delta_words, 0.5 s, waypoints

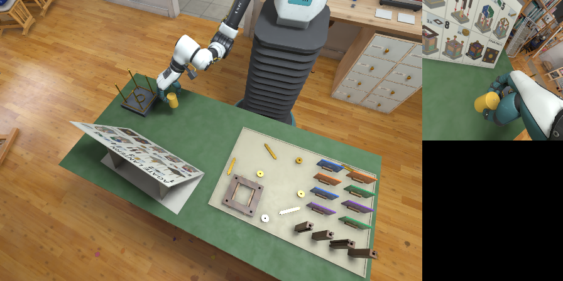R -195 687 580, 0 100 0, -92 0 -39, 33, tips 15 21 124, 24 70 125, 6 70 126, -10 43 56, -22 42 51. Base. Camera 823, -3 88 47, 100 4 0

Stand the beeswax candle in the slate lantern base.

R left 101 up 82 away 44 ccw 14 tipleft 1 close 15t502516497i499492498m500491497r500499500l501500500 B500500500
